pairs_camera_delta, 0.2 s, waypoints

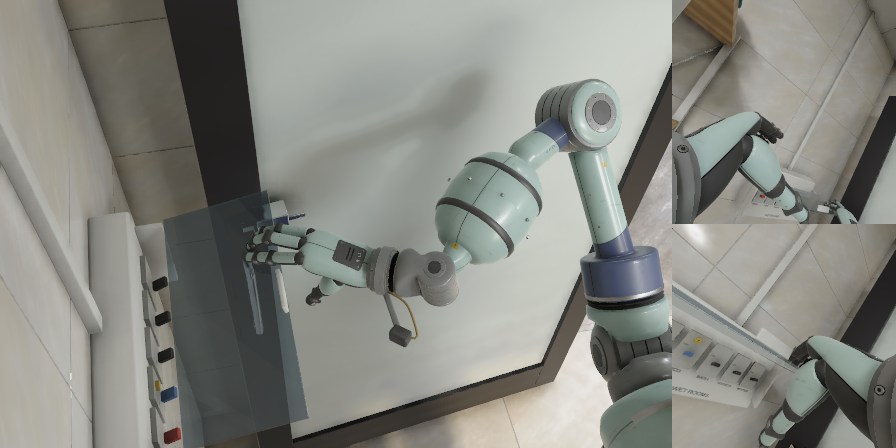R -74 73 1162, -66 26 71, -69 -57 -43, 96, tips 15 -12 123, 21 106 124, 4 107 125, -13 107 122. L 89 255 821, -40 -61 68, 86 0 51, 96, tips 15 12 123, 21 -106 124, 4 -106 125, -13 -107 122. Camera 2362, 0 -58 -81

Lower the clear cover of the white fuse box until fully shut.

R: position x=+2 y=+19 z=+32 rotation rx=-2.5 ry=+0.2 rz=+1.3 middle middle_x=+0 middle_y=-1 middle_z=+0 ring ring_x=+0 ring_y=+0 ring_z=+0 | L: position x=-1 y=-1 z=+1
